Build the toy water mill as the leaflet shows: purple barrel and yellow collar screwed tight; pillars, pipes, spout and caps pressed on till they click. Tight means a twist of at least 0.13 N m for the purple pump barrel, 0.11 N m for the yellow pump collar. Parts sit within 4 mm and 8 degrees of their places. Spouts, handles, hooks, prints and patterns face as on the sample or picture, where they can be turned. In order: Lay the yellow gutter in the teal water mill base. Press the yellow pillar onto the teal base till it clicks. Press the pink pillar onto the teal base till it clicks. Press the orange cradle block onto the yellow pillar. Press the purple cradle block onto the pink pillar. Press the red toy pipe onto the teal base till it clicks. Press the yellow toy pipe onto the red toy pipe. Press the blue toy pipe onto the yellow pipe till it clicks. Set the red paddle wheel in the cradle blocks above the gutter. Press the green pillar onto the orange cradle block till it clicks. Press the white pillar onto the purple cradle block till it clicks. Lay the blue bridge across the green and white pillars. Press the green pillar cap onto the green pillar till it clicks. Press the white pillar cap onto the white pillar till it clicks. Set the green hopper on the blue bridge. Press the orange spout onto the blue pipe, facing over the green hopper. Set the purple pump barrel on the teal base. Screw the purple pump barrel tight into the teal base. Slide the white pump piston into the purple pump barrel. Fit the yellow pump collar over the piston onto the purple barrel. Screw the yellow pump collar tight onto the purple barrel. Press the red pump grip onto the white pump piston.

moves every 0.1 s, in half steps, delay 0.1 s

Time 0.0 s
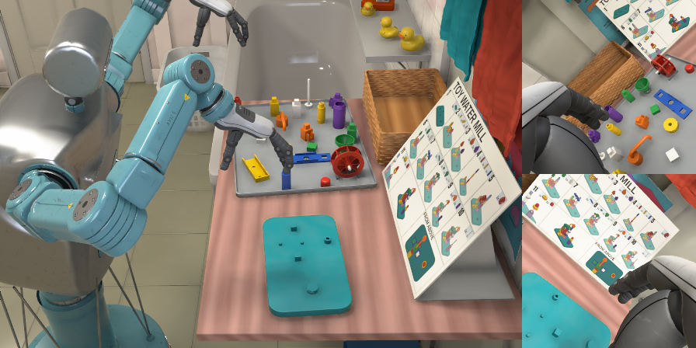C536 R497668487499600500600501496096t515488623i521606624m504606625e442651429 L474658606500600500400500503096t515512623i521394624m504394625e424652661

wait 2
R500502500 L500502500
Re499496499 Le497496503
hold
Re495490497 L500500500e493490504
Re495488497 Le490488504
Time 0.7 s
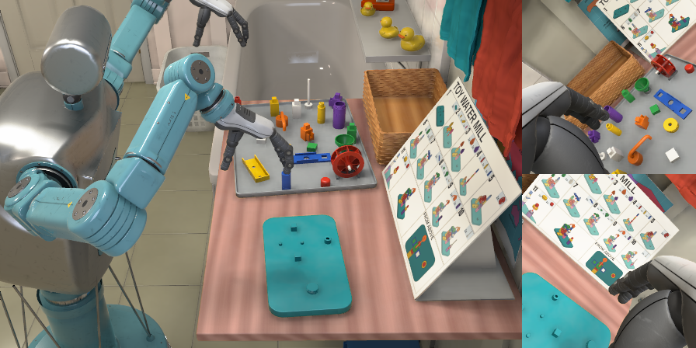C536 R497668487500600500600500496096t515488623i521606624m504606625e441650428 L474658606500600500400500504096t515512623i521394624m504394625e423651662

Re492484497 Le488486505
R500502500e492486497 L500502500e488486505
Re492484497 Le487484506
Re490482495 Le485482508
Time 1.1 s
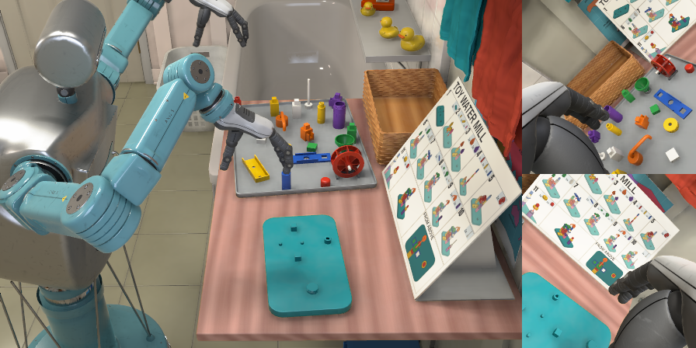C536 R497668487499600500600501496096t515488623i521606624m504606625e439647428 L474658606500600500400500504096t515512623i521394624m504394625e421648663

R500502500e490478495 Le485478508
Re490478495 Le484476509
Re489476497 Le483476508
Re489478497 Le484478506
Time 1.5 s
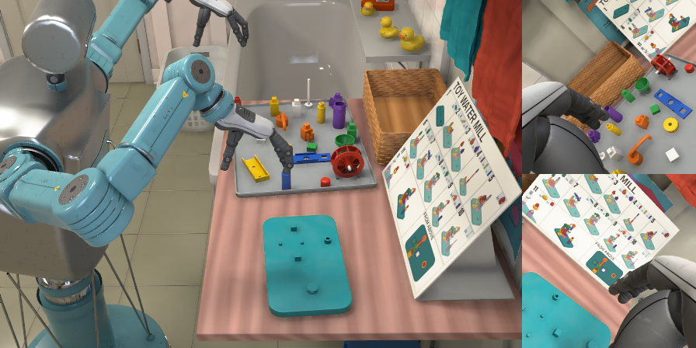C536 R497668487499600500600501496096t515488623i521606624m504606625e438643427 L474658606500600500400500503096t515512623i521394624m504394625e418644664

Re492480497 Le487478506
Re490476498 L500500500e484474506
Re490476498 Le484474506
Re490476498 Le486474505
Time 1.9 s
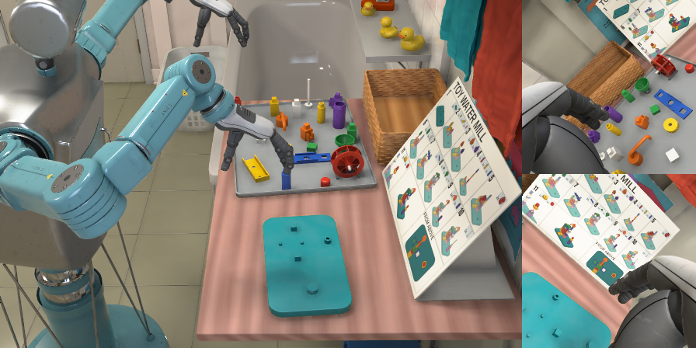C536 R497669487499600500600501496096t515488623i521606624m504606625e436638426 L474658606500600500400500503096t515512623i521394624m504394625e415639665

Re492476500 Le488474505
R500500500e492474500 Le487472504
Re492476500 Le486472505
Re493478498 Le488474505
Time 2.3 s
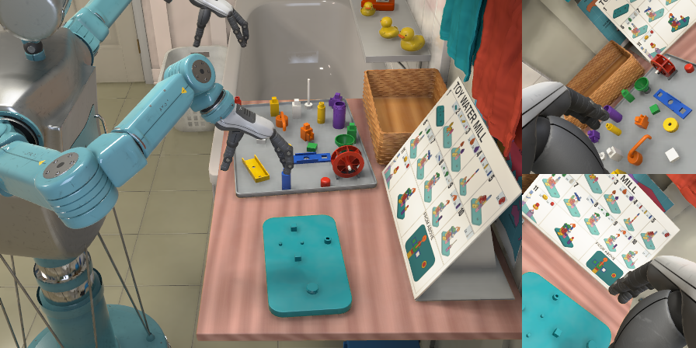C536 R497669487499600500600501496096t515488623i521606624m504606625e433632426 L474658606500600500400500503096t515512623i521394624m504394625e412632666

Re492474500 Le490472504
Re492472500 Le489468502
Re493476501 Le489470502
Re496480501 Le491476502
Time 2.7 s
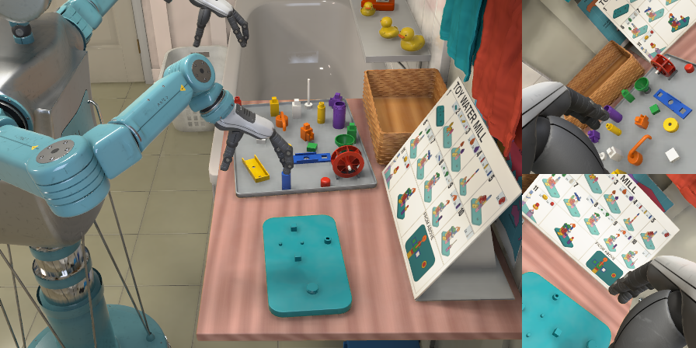C536 R497668487500600500600500496096t515488623i521606624m504606625e432627426 L474658606500600500400500503096t515512623i521394624m504394625e410627667

R500498500e496478501 Le493474504
Re494476503 Le491470502
Re494474503 Le493468501
R500500500e494474503 Le493468501
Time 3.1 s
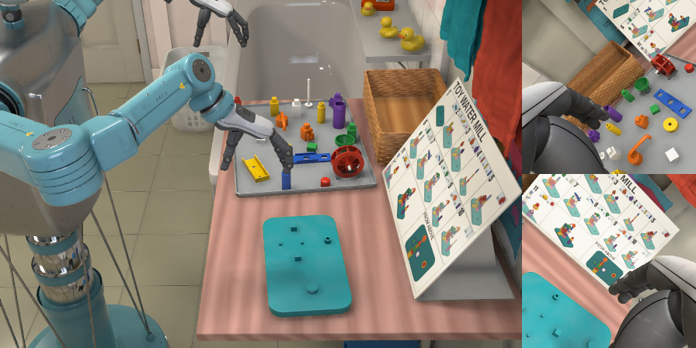C536 R497668487499600500600501496096t515488623i521606624m504606625e431623426 L474658606500600500400500504096t515512623i521394624m504394625e408621667

Re496474501 L500500500e494468503
R500500500e497480503 Le496474501
Re497480503
L500498500
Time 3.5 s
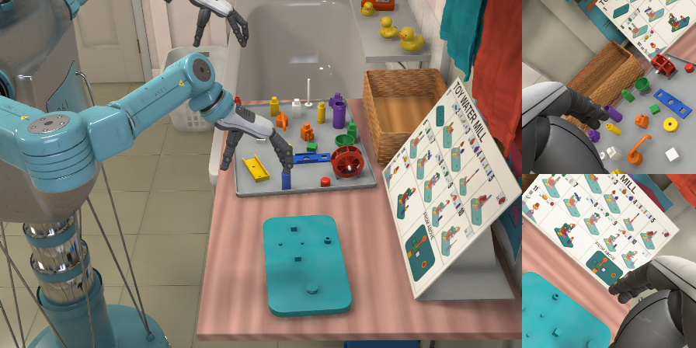C536 R497668486499600500600501496096t515488623i521606624m504606625e430617427 L474658606500600500400500503096t515512623i521394624m504394625e407615667

Re499490501 Le497486500
R500498500e499490501 L500498500e497484500
Re497492500 Le499484499
hold
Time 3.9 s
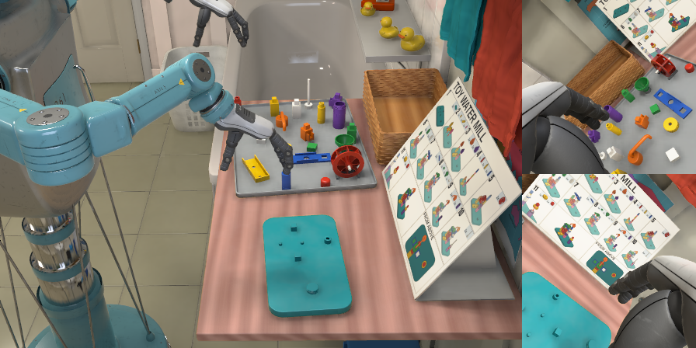C536 R497668486499600500600501496096t515488623i521606624m504606625e430615427 L474658606500600500400500504096t515512623i521394624m504394625e407611667

hold
hold
hold
hold
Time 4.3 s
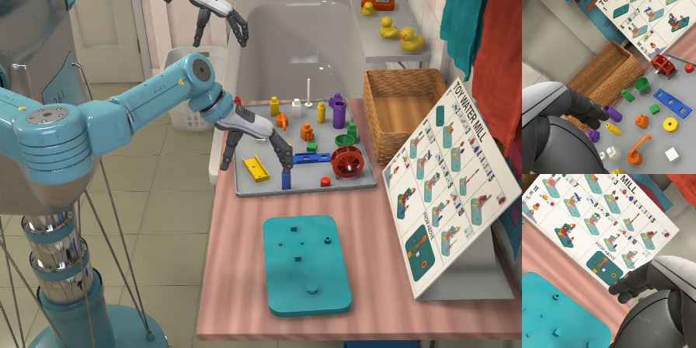C536 R497668486500600500600500496096t515488623i521606624m504606625e430615427 L474658606500600500400500504096t515512623i521394624m504394625e407611667

B501499500
B507495497
B517487492
B527479487
R506504495 B536472483
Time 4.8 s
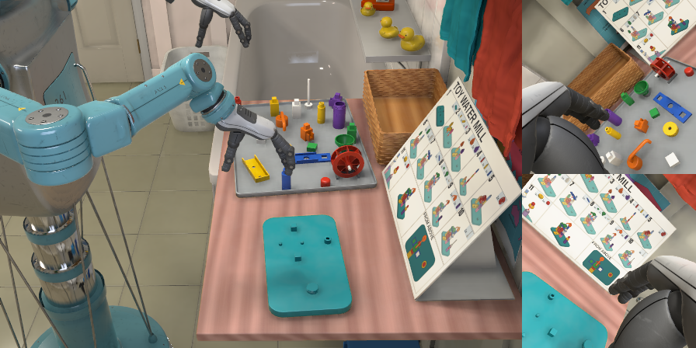C536 R499668483500600499600500495096t515488623i521606624m504606625e432615424 L477658603500600500400500505096t515512623i521394624m504394625e411611664

B543466480
B547463479
B547463478
B545465479
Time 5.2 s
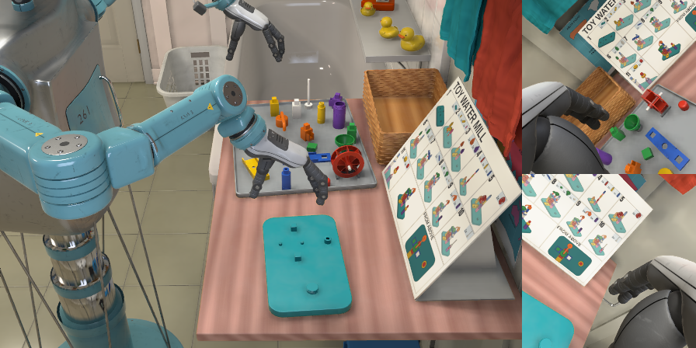C536 R516668456500600500599500488096t515488623i521606624m504606625e445615400 L502658578500600500401500511096t515512623i521394624m504394625e443611641

B540469481
B532475485
B522483489
B512491494
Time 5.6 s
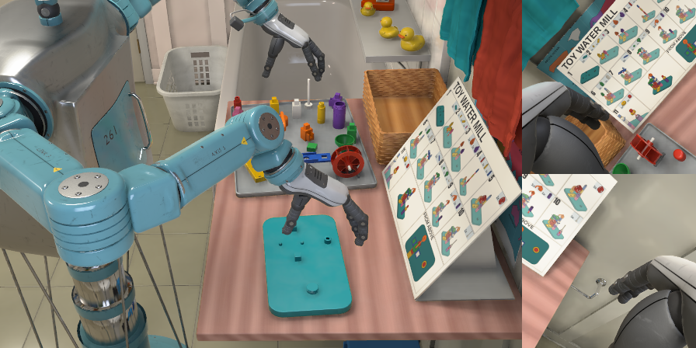C536 R526669436499600500599501483096t515488623i521606624m504606625e452615386 L519658558500600500401500516096t515512623i521394624m504394625e459611627

hold
hold
hold
hold
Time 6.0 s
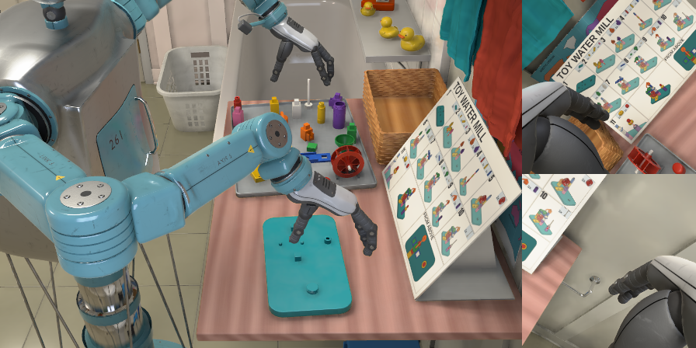C536 R528668432500600500598500482096t515488623i521606624m504606625e453615383 L522658554500600500401500517096t515512623i521394624m504394625e463611624

hold
hold
hold
hold
Le503512500
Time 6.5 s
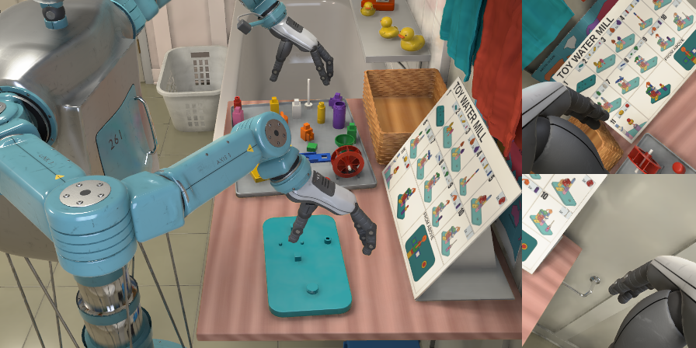C536 R528668432500600500598500482096t515488623i521606624m504606625e453615383 L522658554500600500401500517096t515512623i521394624m504394625e463611624

Le506524500
Le506528500
Re500504500 Le504528499
Re500504500 Le504528499
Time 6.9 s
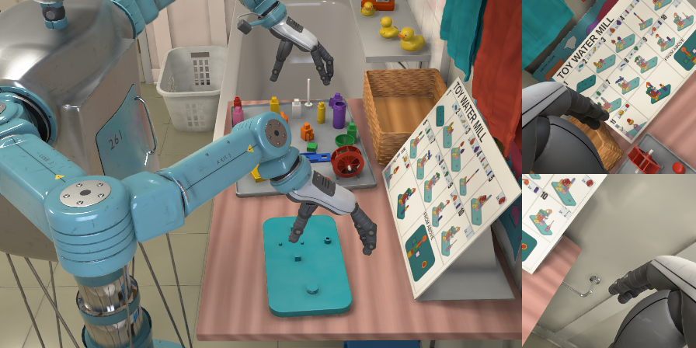C536 R528668432500600500598500482096t515488623i521606624m504606625e453615383 L522658554500600500401500517096t515512623i521394624m504394625e464615624

Le504528496
Le503530500
Le506528495
Le506526495
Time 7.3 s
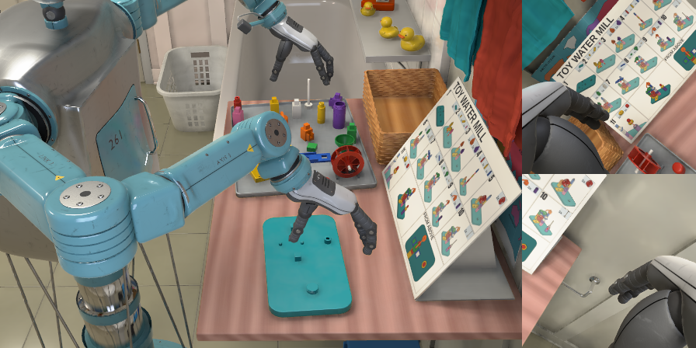C536 R528668432500600500598500482096t515488623i521606624m504606625e453615383 L522658554500600500401500517096t515512623i521394624m504394625e465622623

Le506530495
Le504534496
Le508536491
Le508538491
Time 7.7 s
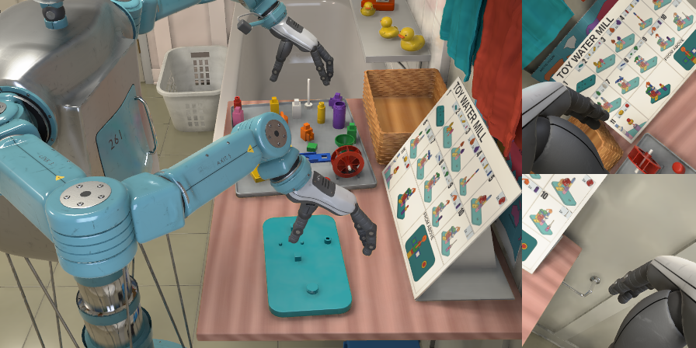C536 R528668432500600500598500482096t515488623i521606624m504606625e453615383 L522658554500600500401500517096t515512623i521394624m504394625e466627623

Le508542488
Le509546484
Le510552481
Le511554477
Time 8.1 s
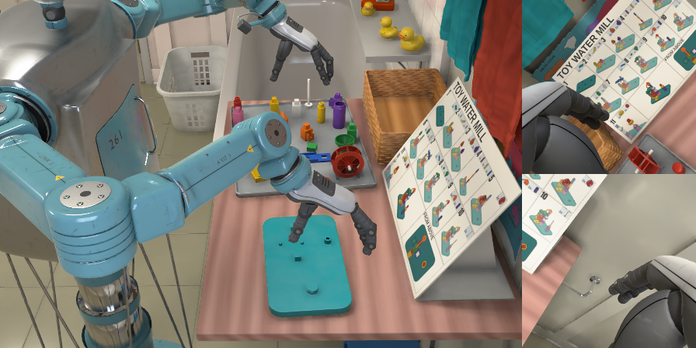C536 R528668432500600500598500482096t515488623i521606624m504606625e453615383 L522658554500600500402500517096t515512623i521394624m504394625e467636620

hold
hold
hold
hold
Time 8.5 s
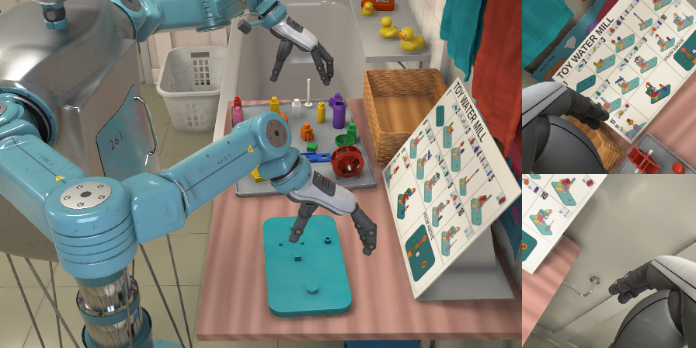C536 R528668432500600500598500482096t515488623i521606624m504606625e453615383 L522658554500600500402500517096t515512623i521394624m504394625e469643617

hold
R474520501500494492500 L500500506500520500500t500497501i500503501m500503500
R442540504501488480500 L497500511500542500500t500492501i500508501m500509500
R410560505502482469500 L492508515500554500500t500488501i500511501m500512500e454486533
R393572507502476460500 L489516515500556500500t500488500i500512500m500512500
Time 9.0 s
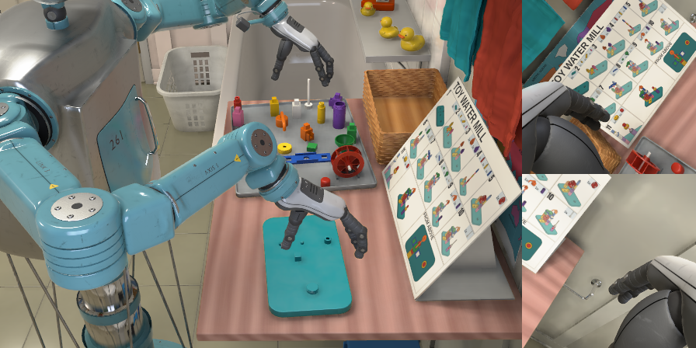C536 R523672433506600500599494486096t515488623i521606624m504606625e449618379 L522658555500600500405500531096t515509624i521398625m504397625e465641620

R389576511502476460500 L491524514500552500500t500489500i500511500m500512500
R393572510503476462500 L491526514499550499500t500488500i500511500m500512500
R403566509503478465500e406546476 L492528515499548499500t500486500i500511500m500512500
R408564508502480466500 L491528514500546500500t500488500i500511500m500512500
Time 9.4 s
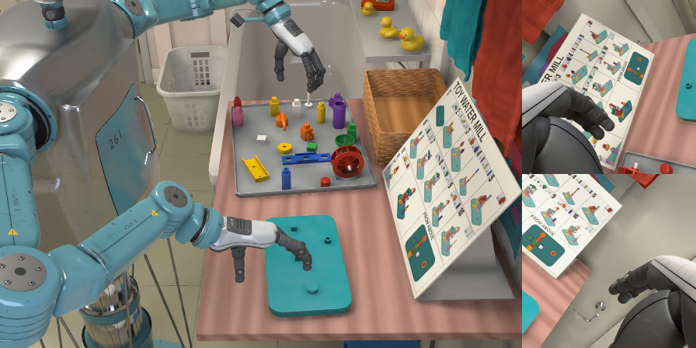C536 R502687434533594505594467502096t515488623i521606624m504606625e427632369 L520663558500600500424500565066t515494624i521413626m504413625e457638626

R412562507502480466500 L489530512500546500500t500497500i500502500m500501500
R413562505500480467500 L487534512500548500500i500501500m500501500
R416560505500480467500 L485540513501552501500t500497500i500503500m500503500
R430550506500482473500 L484544515501556501500t500494499i500506499
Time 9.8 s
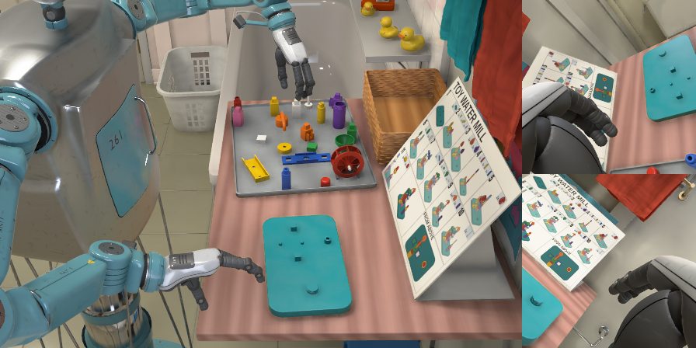C536 R483700436554583512582445514096t515488623i521606624m504606625e412639367 L517669561500600499450501587050t515485625i521421626m504420625e454638627

R449536506501486480500 L481546515500556500500t500499500i500502500m500502500
R474518504501492489500 L478548514501556499500t500498500i500502500m500501500
R491506502 L476550516501558499500t500492499i500506499m500503499
L476552516500558500500t500498500i500502500m500501500
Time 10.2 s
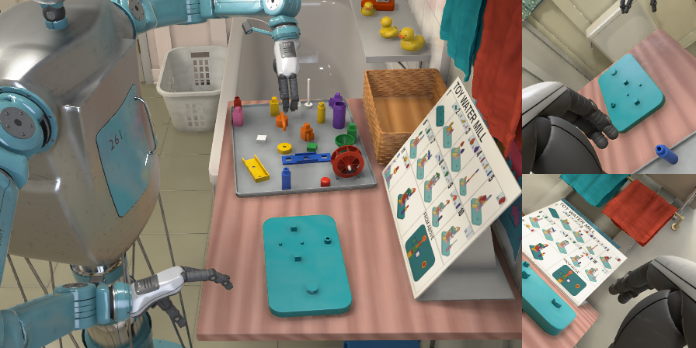C536 R472708437564574519571433521096t515488623i521606624m504606625e408644368 L512680564500600500493500600042t515482624i521425625m504425625e455644625

L475554514500558500500t500501500i500498500
L474556513501556499500
L472558514501556499500i500498500
L471558515501558501500
